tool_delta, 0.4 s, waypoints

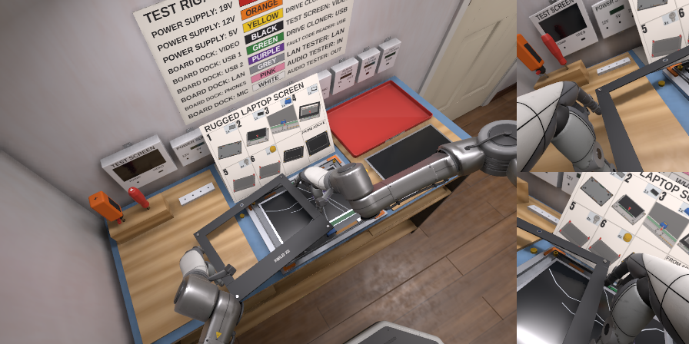R 65 853 433, -16 98 -10, -53 0 85, 69, tips 9 -10 132, 18 103 137, 7 47 80, -11 43 71. L -228 852 221, 15 98 12, 63 0 -77, 67, tips 9 8 133, 17 -103 136, 6 -47 80, -11 -44 71. Base. Camera 1726, -9 85 53, 99 10 0

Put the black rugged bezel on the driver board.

R597515518501498492485t500505501i503496501m500500500r500500500 L417494484502498494497t500499501i504505501m500499500r500500500 B500500500
